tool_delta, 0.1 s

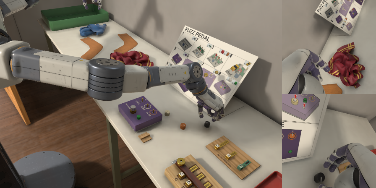R 278 576 628, -1 100 0, 97 1 -24, 32, tips 15 23 124, 24 70 125, 7 70 125, -10 40 66, -21 39 60. L -254 301 1184, 0 100 -1, -99 1 14, 36, tips 15 -12 125, 14 -82 125, 6 -44 74, -10 -40 66, -22 -39 60. Base. Camera 627, 1 60 80, 100 -1 0

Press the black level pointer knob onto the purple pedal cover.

R500505525499500501501t500500500r500500500l500500500 L501500500500500500499t500500500m499500500r500500500l500500501 B500500500
